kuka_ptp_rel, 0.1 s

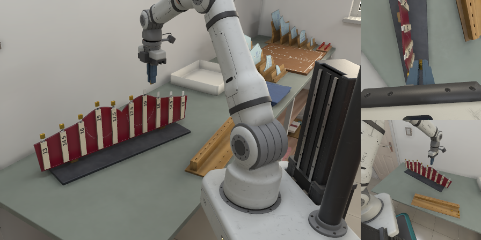R joints 74 32 86 0 63 -102, 222 -566 285, 0 0 -100, -47 88 0, 6. Torso joints 532. Base. Camera 461 682 768, -25 -85 -46, -97 26 4

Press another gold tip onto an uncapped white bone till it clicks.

PTP_REL {A1 -0.26, A2 0.71, A3 -1.24, A4 -0.18, A5 0.60, A6 0.57}
GRIP(0.3)
